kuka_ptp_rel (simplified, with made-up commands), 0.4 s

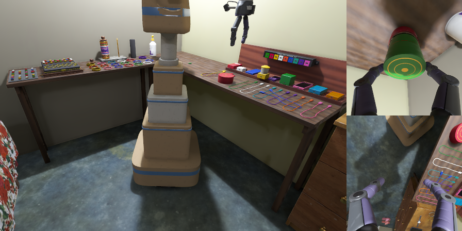R joints 123 56 -112 128 -83 17 110, 307 -337 1033, 0 0 -100, 64 77 0, 89, tips 0 -53 146, 0 53 146. L joints 54 121 -125 97 -6 -5 46, -3 731 864, 14 35 -93, -93 38 0, 84, tips 0 52 146, 0 -49 146. Torso joints 548. Base. Camera 37 -1197 1142, 0 87 -49, 100 1 3

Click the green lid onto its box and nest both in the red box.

R: GRIP(89.4)
L: PTP_REL {A1 3.79, A2 -4.15, A3 -6.58, A4 -3.46, A5 3.27, A6 -0.86, A7 0.90}
L: GRIP(68.7)
